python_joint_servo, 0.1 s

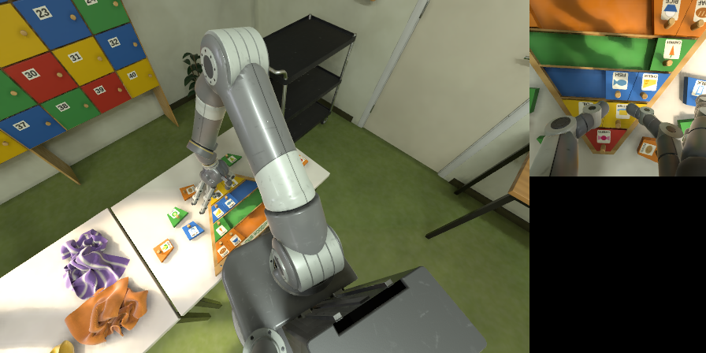R joints 2 47 15 114 -35 34 -83, 497 81 89, -11 -4 -99, -30 95 -1, 28, tips 0 -27 176, 30 124 158, 0 25 178, -30 124 158. Torso joints 841. Base. Camera 2 125 945, 47 -24 -85, -45 -89 0
arm.servo_j([0.034, 0.818, 0.265, 1.994, -0.602, 0.590, -1.449])
arm.gripper.move(0.028)
arm.move_thumb(0.000, -0.027, 0.176)
arm.move_index(0.030, 0.124, 0.158)
arm.move_middle(0.000, 0.025, 0.178)
arm.move_ring(-0.030, 0.124, 0.158)
torso.move(0.841)
base.move(0.000, 0.000, 0.000)

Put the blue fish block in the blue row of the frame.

arm.servo_j([0.038, 0.855, 0.271, 1.950, -0.604, 0.638, -1.479])
arm.gripper.move(0.029)
arm.move_thumb(0.000, -0.028, 0.176)
arm.move_index(0.030, 0.124, 0.157)
arm.move_ring(-0.030, 0.124, 0.157)
